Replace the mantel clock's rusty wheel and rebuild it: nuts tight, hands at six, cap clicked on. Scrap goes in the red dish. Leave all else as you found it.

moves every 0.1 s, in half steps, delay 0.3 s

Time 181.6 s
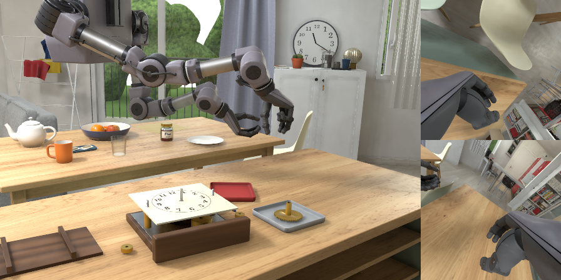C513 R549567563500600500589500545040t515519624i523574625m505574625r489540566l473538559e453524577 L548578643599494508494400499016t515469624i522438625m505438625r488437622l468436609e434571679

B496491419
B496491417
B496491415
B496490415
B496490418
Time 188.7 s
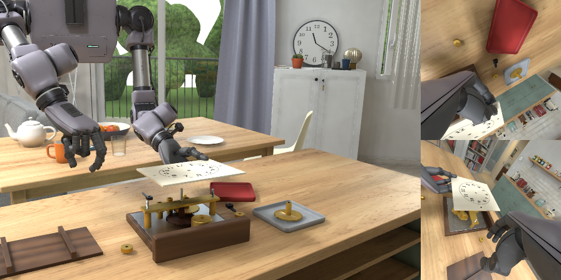C513 R432567469500600500595500468040t515519624i523574625m505574625r489540566l473538559e377524548 L502576514572478434484403515000t515460624i521448625m505447624r489448621l471449608e448568626

L521498506l497501500
L508500503l497501500
Ll497502500
L500500500500500500500l497502500
Ll497502499
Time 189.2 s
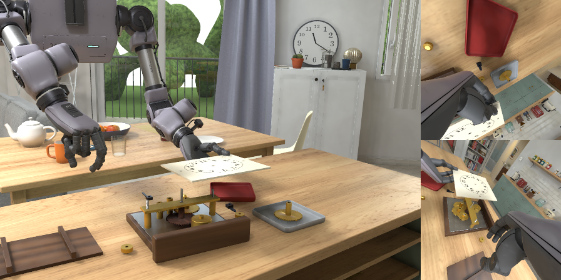C513 R432567469500600500595500468040t515519624i523574625m505574625r489540566l473538559e377524548 L513575517572477434484403515000t515460624i521448625m505447625r489447621l471448609e458567629

Ll497502499
R498500499 Ll497501500
R481500500500508500500 Ll497500500
R457502502500516500500 Ll497501500
R427504502500526500500 Ll497501500
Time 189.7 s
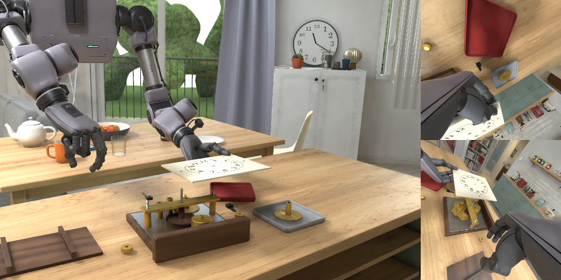C513 R432567469500600500595500468040t515519624i523574625m505574625r489540566l473538559e377524548 L513575517572478434483403515000t515460624i521448625m505447624r489447621l471448608e458567629

R406504502500534500500 Ll497501500
R393504502500540500500 Ll497501500
R387504502502542501500 Ll497501500
R389504503502542501500 Ll497501500
R389504501500540500500 Ll497501500
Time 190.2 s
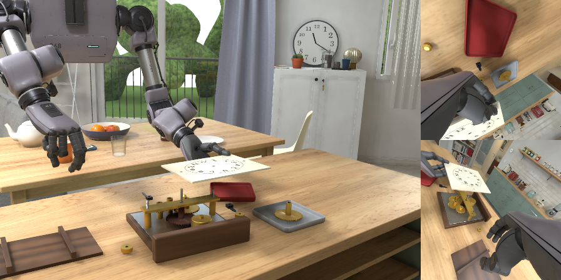C513 R416567469501600500586499449040t515519624i523574625m505574625r489540566l473538559e370539555 L513575517572478434483403515000t515460624i521448625m505447625r489447621l471448608e458567629

R387506502499542502500 Ll497501500
R387506502501542503500 Ll497501500
R391504502502542501500 Ll497502500
R387504500500542500500 Ll497502500
R387504502500542500500 Li497530481l497502500
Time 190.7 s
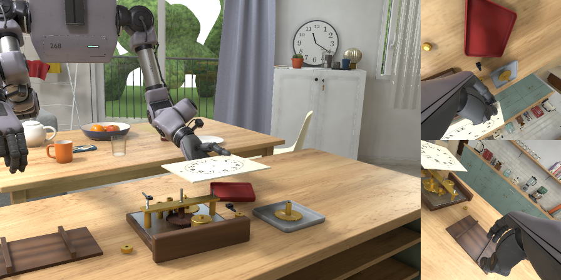C513 R387568470500600500561499421040t515519624i523574625m505574625r489540566l473538559e356552561 L513575517572478434483403515000t515460624i521448625m505447625r489447621l471448609e458567629

R389504501502540501500 Lt513449460l497502499
R387502500501542503500 Ll497502499
R389502501499542502500 Lm500514493l497501500
R386504504499542502500 Lr501508496l496500500
R389506503500540500500 Ll496500500
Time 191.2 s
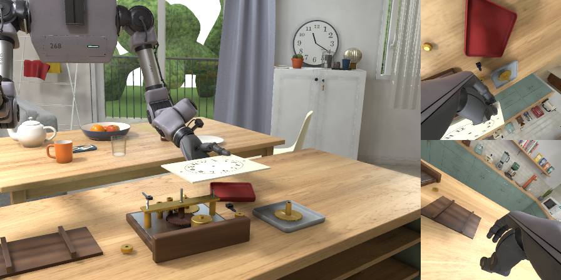C513 R358569471501600500529500404040t515519624i523574625m505574625r489540566l473538559e338558564 L513575517572478434483403515000t515460624i521448625m505447624r489447621l471448608e458567629

R389504501500540500500 Ll497501500
R387504500500542500500
R387504502500542500500
R389504503502542501500
R390502503501542503500
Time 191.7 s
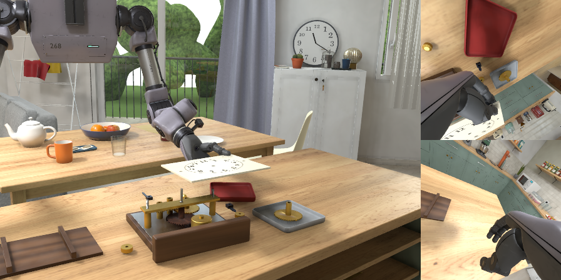C513 R329570471501600500492500400040t515519624i523574625m505574625r489540566l473538559e315559567 L513575517572478434483403515000t515460624i521448625m505447625r489447621l471448608e458567629

R397502502499538502500
R417502500499530502500
R440502502500522500500
R470502500500512500500
hold
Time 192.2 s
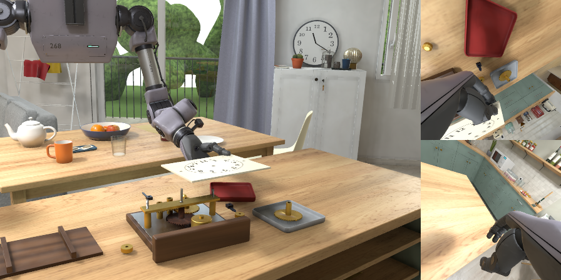C513 R302571472500600500457500410040t515519624i523574625m505574625r489540566l473538559e296553569 L513575517572478434483403515000t515460624i521448625m505447625r489447621l471448608e458567629

R500500500
hold
B500500501
B500501505
B501501513
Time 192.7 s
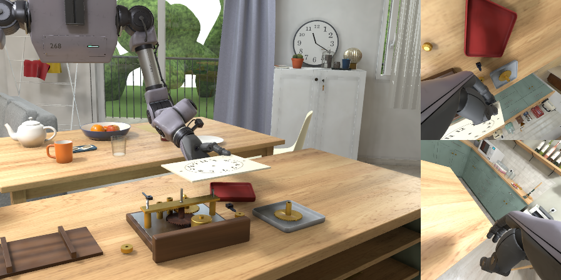C513 R296571472500600500451500413040t515519624i523574625m505574625r489540566l473538559e294552569 L513575517572478434483403515000t515460624i521448625m505447625r489447621l471448608e458567629

B501502524
B501503535
B501504545
B502505554
B503506561
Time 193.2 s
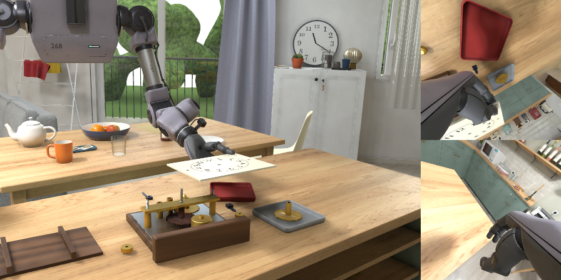C513 R304571468500600500455500411040t515519624i523574625m505574625r489540566l473538559e299552564 L519575523575478437483403514000t515460624i521448625m505447625r489448621l471448608e459567633

B503507568
Lt511449460r500507497l500502500 B503507575
B502508579
B503508582
Lm500514492l500503499 B503508585
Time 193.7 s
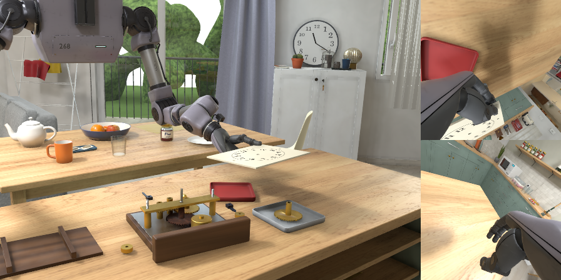C513 R345571456500600500475500403040t515519624i523574625m505574625r489540566l473538559e321552548 L543575555586478454480403510000t515460624i521448625m505447625r489447621l471448609e461567651

B503508586
B503508584
B503508582
B503508581
B502507577
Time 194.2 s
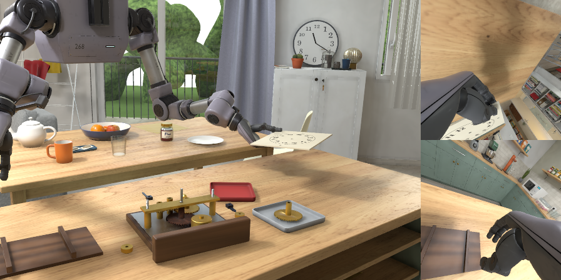C513 R404571454500600500504500400040t515519624i523574625m505574625r489540566l473538559e354552534 L564575607596478482478403504000t514460624i521448625m505447625r489447621l471449609e457567675

B502506570
B502506563
B502505555
B502505547
Lt513449460l499503499 B502504539
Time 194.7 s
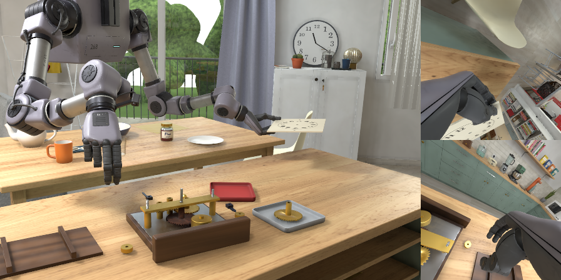C513 R456571468500600500531500405040t515519624i523574625m505574625r489540566l473538559e386552531 L569575658597478508478403498000t514460624i521448625m505447625r489447621l471449609e448567694

Ll499503499 B501503528
Ll499503499 B501501518
Ll499502499
Ll499502499
Lm500513493l499502499
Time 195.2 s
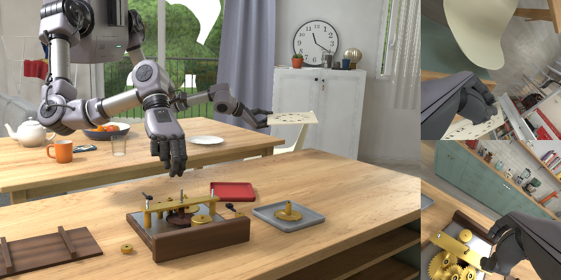C513 R482571481500600500544500410040t515519624i523574625m505574625r489540566l473538559e401552533 L566575685595478522478403495000t515460624i521448625m505447625r489447621l471449608e442567703

Ll499501500
Ll499501500
Ll499501500
Ll499502499
Ll499502499
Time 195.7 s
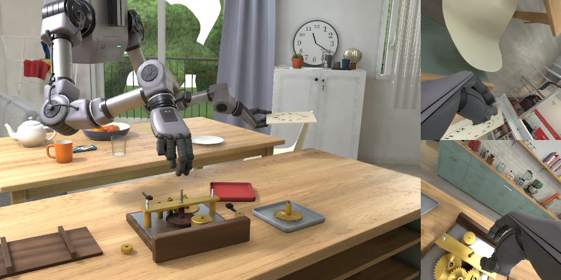C513 R483571481500600500545500411040t515519624i523574625m505574625r489540566l473538559e401552533 L566575686595478523478403494000t515460624i521448625m505447625r489447621l471449608e442567702

Ll499502499
Ll498501500
Ll498501500
R502512501 Ll498501500
R505532504 Li497530482l499502499
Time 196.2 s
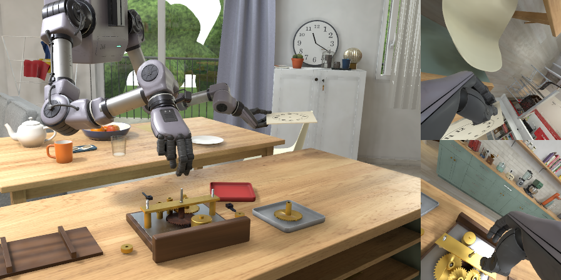C513 R483571481500600500545500411040t515519624i523574625m505574625r489540566l473538559e401552533 L566575686595478523478403494000t515460624i521448625m505447625r489447621l471449608e442567702

R509556505500498500500 Ll499502499
R512574508 Ll498502499
R511572506500498500500 Ll498501500
R507558505 Ll498500500
R502536501 Ll498501500
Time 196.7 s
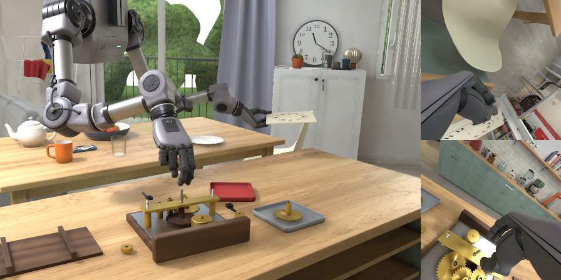C513 R484581481500600500546500411040t515519624i523574625m505574625r489540566l473538559e401555537 L566575686595478523478403494000t515460624i521448625m505447625r489447621l471449608e442567702

R500516500 Ll498501500
Ll498501500
Ll498501500
Ll498502499
R500504500t500503500i500497500m500496500 Ll498502499
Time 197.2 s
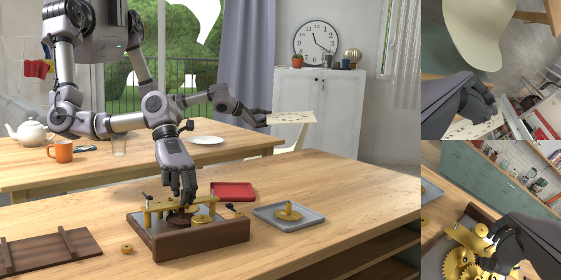C513 R485590482500600500546500411040t515519624i523574625m505574625r489540566l473538559e402558540 L566575686595478523478403494000t515460624i521448625m505447625r489447621l471448608e442567702

R500514500500498500500t500504500i500495500m500495500 Ll498501500
R500520500t500504500m500495500 Ll498500500
R500520500t500504500i500495500m500495500 Ll498501500
R500514500i500495500m500495500 Lt512450461l498501500
Rt500498500i500495500m500499500 Ll498501500
Rt501502500i500499500m500499500 Ll498501500
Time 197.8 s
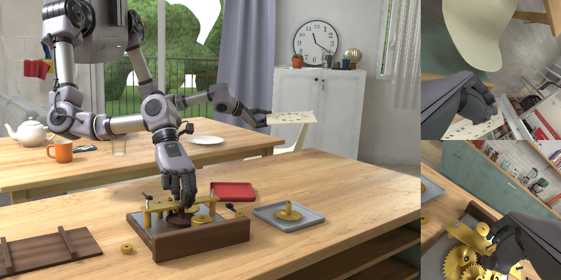C513 R485593482500600500547500412030t515523624i522569625m505569625r489540566l473538559e401558541 L566575686595478523478403494000t515460624i521448625m505447625r489447621l471448608e442567702

Rt501509498i500498499m500497498r500500499l500500499 Ll498502499
Rt501515497i500496499m500494498r500500497l500500497 Ll498502499
Rt501514497i500495498m500494498 Ll498501500
Rt501514497i500493498m500493498r500500497l500500498 Ll498500500
Rr500500497l500500498 Ll498500500
Rl500500498 Ll498501500
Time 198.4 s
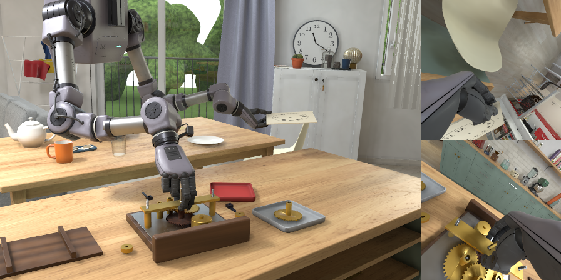C513 R485594482500600500547500412028t515524624i522567625m505567625r489540564l473538557e401558542 L566575686595478523478403494000t515460624i521448625m505447625r489447621l471448607e442567702

Rr500500497l500500498 Ll498501500
Ll498501500
R502496501r500501497l500501498 Ll498501500
R502488501 Ll498501500
R502476501 Ll498501500
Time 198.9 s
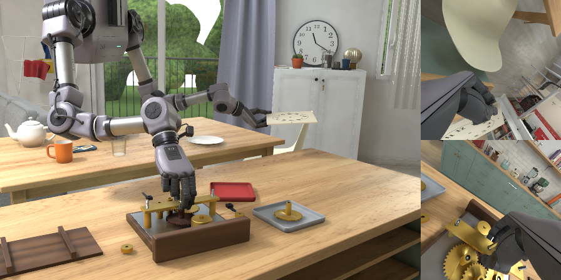C513 R485594482500600500547500412027t515524624i522567625m505567625r489540559l473538554e401558542 L566575686595478523478403494000t515460624i521448625m505447625r489447621l471448608e442567702

R501460498r500501499l500501498 Ll498501500
R501452498 Ll498502500
R501450498 Ll498502500
R505452491 Ll498502499
R513454477 Ll498502499
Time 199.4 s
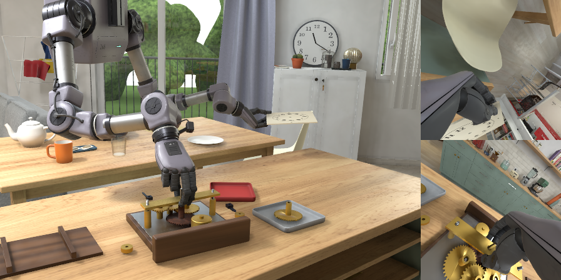C513 R485588482500600500547500412027t515525624i522567625m505567626r488542557l472539552e401557540 L566575686595478523478403494000t515460624i521448625m505447625r489447621l471448608e442567702

R526470452 Ll498502500
R538498429 Ll498500500
R544526418 Ll498501500
R547544417 Ll498502499
R541554427 Ll498501500
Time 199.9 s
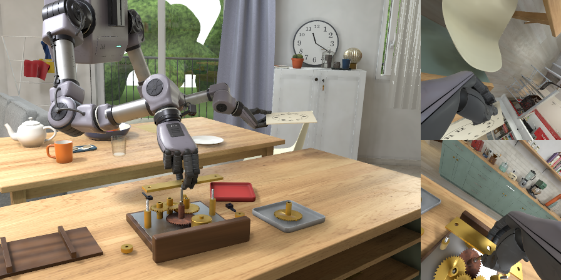C513 R488579476500600500547500412027t515525624i522567625m505567626r488542556l472540551e409552535 L566575686595478523478403494000t515460624i521448625m505447625r489447621l471448608e442567702

R531554443 Ll498501500
R519550464 Ll498501500
R510538484 Ll498502499
R504524495 Ll498502499
R500510500 Ll498501500
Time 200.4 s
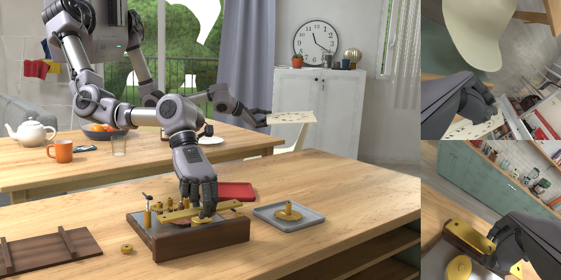C513 R498591458500600501547501412027t515525624i522567625m505567626r488542556l472540551e426542534 L566575686595478523478403494000t515460624i521448625m505447625r489447621l471448608e442567702

Ll498500500
R500500500 Ll498500500
Ll498501500
R500502500t501507499i500497500m500496499 Ll498501500
Rt501500500i500500501m500499500 Ll498501500
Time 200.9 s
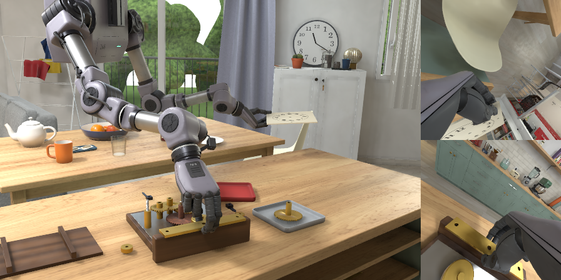C513 R498595456500600500547500412027t515525624i522567625m505567625r488542556l472540551e428542534 L566575686595478523478403494000t515460624i521448625m505447625r489447621l471448608e442567702

Rt500499500i500501500m500501500 Ll498501500
Ll498501500
Rt499500500i500501499m500501500 Ll498501500
R502500501t500499500i500501500m500502500 Ll498502500
Rt500496500i500504500m500504500 Ll498502500
Ll498502499
R500488500t500498500i500503500m500504500r500499503l500499502 Ll498502499
R500470500r500499505l500499504 Ll498501499
R490452509498502499500i500501500m500501500r500498506l500498506 Ll498500500
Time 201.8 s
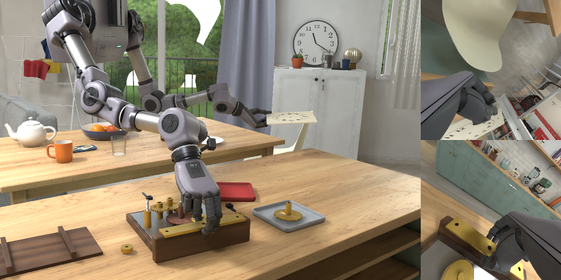C513 R499595456500600500547500412035t515521624i523571625m505571626r488542556l472540551e428542534 L566575686595478523478403494000t515460624i521448625m505447625r489447621l471448608e442567702

R473442529498504499500r500499506l500499505 Ll498500500
R450448552499506497500l500499504 Ll498500500
R435462570499508496500r500500503 Ll498500500
R424480581499510496500l500500502 Ll498500500
R423496585499512496500 Li497530481l499498501
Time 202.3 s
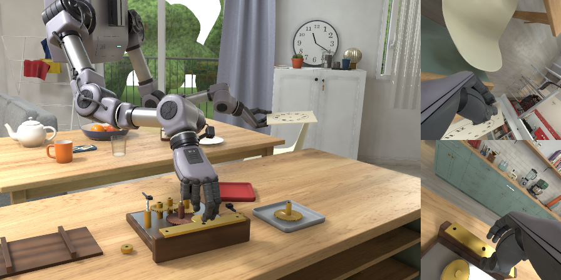C513 R495585460501600499545499411039t514519624i523573625m505574626r489540564l473538557e417547533 L566575686595478523478403494000t515460624i521448625m505447625r489447621l471448608e442567702

R426514582499510496500
R433532574501510498500
R449542554501508498500
R472548530
R490538511
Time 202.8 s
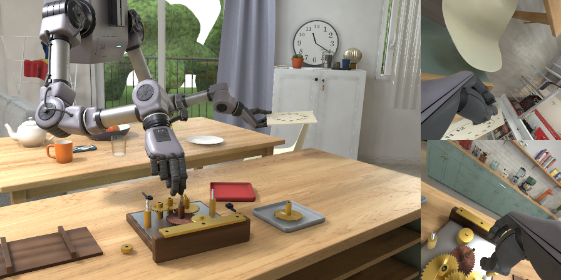C513 R477583480505600496537495407039t514519624i523573625m505574626r489540566l473537560e389556536 L566575686595478523478403494000t515460624i521448625m505447625r489447621l470445608e442567702

R499520502
hold
hold
hold
R500500500t501504500i500497500m500496500
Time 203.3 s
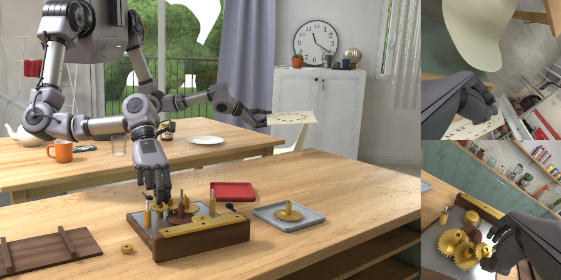C513 R472591486506600496535495406039t514519624i523573625m505574626r489540566l473537560e384559540 L566575686595478523478403494000t515460624i521448625m505447625r489447621l470445608e442567702

R500500500500498500500t501505500i500495500m500494500
Rt500505500m500494500
R500502500500500500500t500504500i500495500m500494499
R500508500t500504500i500495500m500494500
R500514500t500504500i500495500m500495500
R500516500t500504500i500495500m500495500
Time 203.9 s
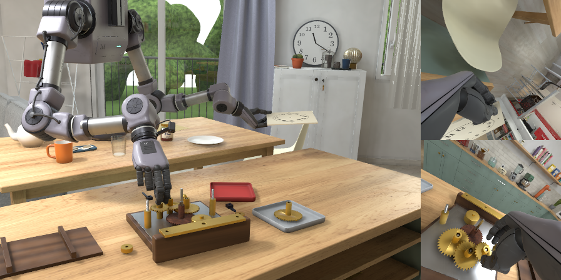C513 R471592486506600496535495407029t515524624i522569625m505568626r489540566l473537560e384559540 L566575686595478523478403494000t515460624i521448625m505447625r489447621l470445608e442567702

R500514500t500504500i500495500m500494500
Rt500504500i500495500m500495500
Rt500504500i500495500m500495500
Rt500505500i500495500m500494500
R500500500t500505500i499494500m500499500
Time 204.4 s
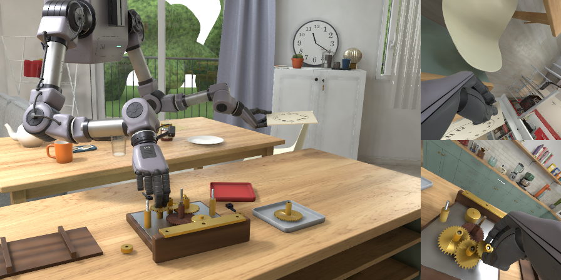C513 R471595486506600497535495406015t515530624i522561625m505559626r489540566l473537560e384559542 L566575686595478523478403494000t515460624i521448625m505447625r489447621l470445608e442567702

Rt500502499i500498499m500498499
Rt501507497i500496498m500496497r500500499l500500499
Rt501510496i500495497m500494497r500500497l500500497
hold
Rt501509498i499494498r500500497l500500497
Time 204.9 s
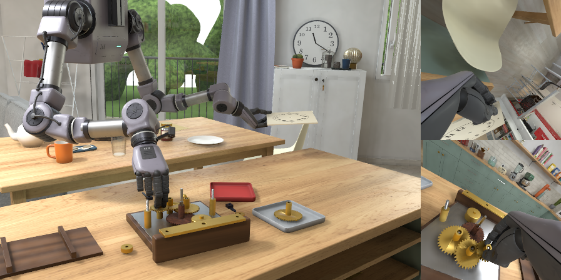C513 R471595486506600496535495406008t515533625i521557626m505556626r489540566l473537560e384559541 L566575686595478523478403494000t515460624i521448625m505447625r489447621l470445608e442567702

R500498500r500500497l500500498
R500490500l500500498
R500480500r500500497l500500498
R500468500
R502458501r500501497l500501498
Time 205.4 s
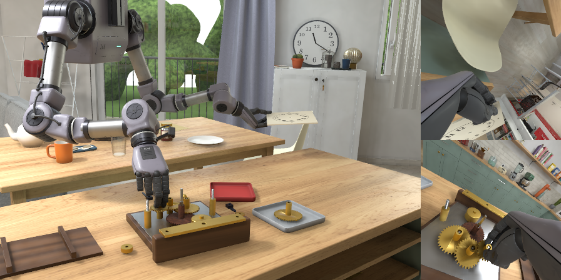C513 R471595486506600497535495406006t515535624i521557625m505555625r489540561l473538556e384559541 L566575686595478523478403494000t515460624i521448625m505447625r489447621l470445608e442567702

R501452503
R502456511t501511497i499493498m500495498r500501498l500501498
R503464539502502501500t501513496m500494498r500501499
R507480570502504501500i499492497m500494497r500501499l500501499
R509500594502504501500r500501499l500501499
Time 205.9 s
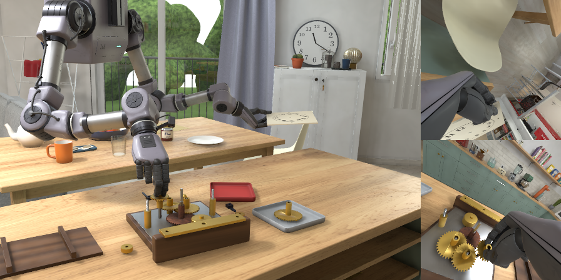C513 R471585486506600496535495406006t515534624i521557625m505554625r488541557l473538553e384557538 L566575686595478523478403494000t515460624i521448625m505447625r489447621l470445608e442567702

R510520603501506503500r500501499l500501499
R509542601
R509558593499504502500
R505570570500504500500
R504570544
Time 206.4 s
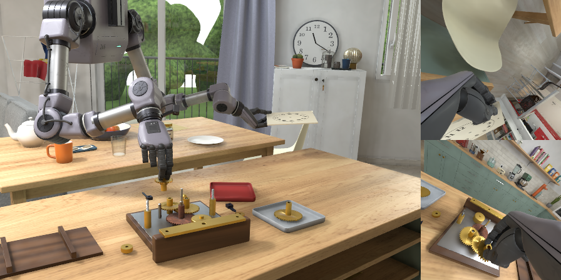C513 R473584506505600497531496405005t515535624i521557625m505554625r488542556l472540551e391568560 L566575686595478523478403494000t515460624i521448625m505447625r489447621l470445608e442567702

R500556517
R501536504
R501516498
R501506498
hold
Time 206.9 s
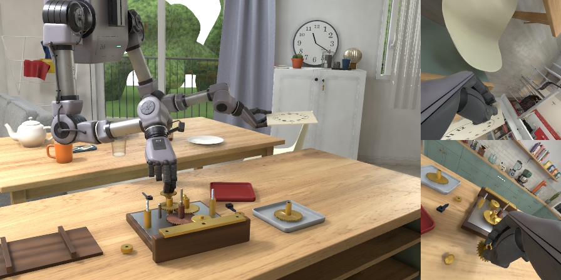C513 R474600519504600497529496405005t515535624i521557625m505554625r488543556l472540551e391571576 L566575686595478523478403494000t515460624i521448625m505447625r489447621l470445608e442567702

R500500500t502514495
Rt502510497i500494498m500496498
Rt500503499i500498499m500499499
Rt500499500i500501500m500501500
hold
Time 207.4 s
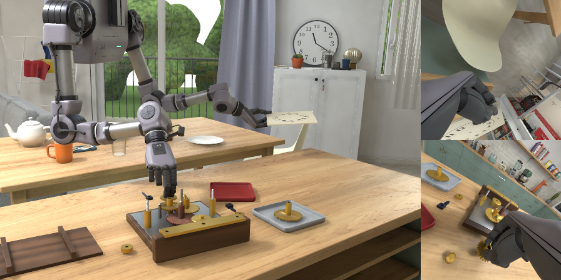C513 R474601519505600497529496405005t515535624i521557625m505554625r488543556l472540551e390571575 L566575686595478523478403494000t515460624i521448625m505447625r489447621l470445608e442567702

Rt500499500m500501500
Rt500499500i500501500
Rt500497500i500503500m500503500
Rt500493500i501508500m500509500r500499503l500499502
R502496501i501508500m500511500r500498506l501498505
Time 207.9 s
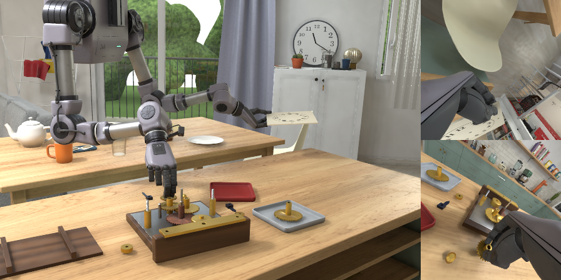C513 R474601519505600497529496405009t515533624i521558626m505556625r488543556l472540551e390571575 L566575686595478523478403494000t515460624i521448625m505447625r489447621l470445608e442567702

R503482499t500496500m500508500r500497507l501498506
R502466494t500499500i500502500m500503500r500499506l500499505
R503452473t500501500r500500504l500500504
R505446449r500500503
R509450420
